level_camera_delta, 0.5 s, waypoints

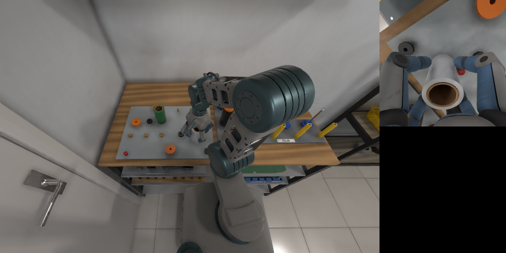R 38 619 396, 0 100 0, -28 0 96, 63, tips 0 -41 157, 41 0 157, 0 41 157, -41 0 157. Base. Head 2 55. Camera 687, 0 82 57, 100 0 0

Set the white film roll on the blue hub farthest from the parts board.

R500503500500500500477t500508499i489500498m500489498r511500498 B500500500
